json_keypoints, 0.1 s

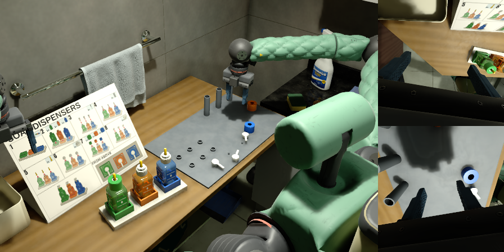R 671 -301 944, 0 1 -100, -94 -35 -1, 59. L 598 557 1138, 0 0 -100, 0 -100 0, 110. Camera -268 643 1776, 64 -48 -59, -60 -80 -1
{"right": {"points": [670.1, -302.2, 1063.8, 707.5, -287.5, 944.1, 634.0, -315.3, 943.5]}, "left": {"points": [598.3, 557.0, 1257.5, 598.1, 492.0, 1137.5, 598.0, 622.0, 1137.5]}}

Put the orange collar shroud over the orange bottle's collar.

{"right": {"points": [683.6, -361.1, 1051.8, 719.9, -344.2, 932.0, 648.3, -376.5, 931.5]}, "left": {"points": [598.3, 556.7, 1257.6, 598.2, 491.8, 1137.5, 597.9, 621.8, 1137.7]}}
